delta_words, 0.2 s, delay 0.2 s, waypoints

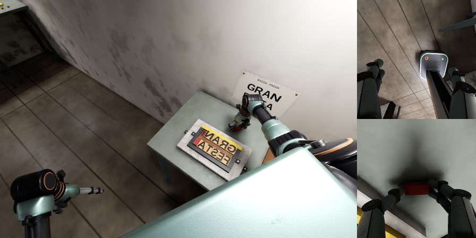R 351 790 499, 0 100 0, 97 0 23, 44, tips 0 -31 145, 12 30 146, -12 30 147. L -382 674 97, 0 100 0, 91 0 40, 126, tips 0 75 145, 12 -74 147, -12 -74 147. Base. Camera 1676, 0 81 58, 100 0 0

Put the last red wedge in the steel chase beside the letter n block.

R up 18 tipaway 0 close 15t500513497i500489498m500489498 L left 1 down 1 B499500500
